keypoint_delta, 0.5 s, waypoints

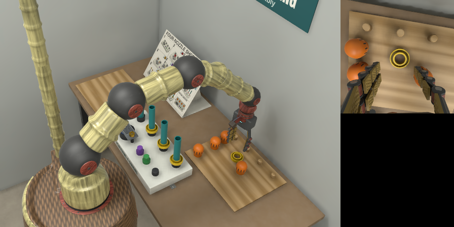R 358 1281 1177, -2 100 -1, 69 0 -73, 69. Base. Camera 2144, 3 69 73, 100 -4 0

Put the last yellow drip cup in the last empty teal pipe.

R508510497503500501503499501 B500500500
